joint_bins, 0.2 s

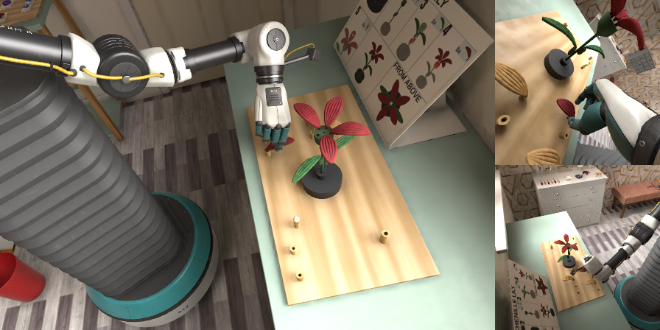R joints 43 6 35 -28 -102 108, 477 -383 63, -19 7 -98, -44 -90 2, 18, tips 15 24 124, 15 70 126, 6 43 74, -10 41 66, -22 39 60. Torso joints 448. Base. Camera 201 -842 712, 23 55 -80, 81 -57 -16

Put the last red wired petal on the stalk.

128 128 122 128 134 132 46 128 128 128 128 128 128 128 128 128 128 128 128 128 128 128 128 128 128 128
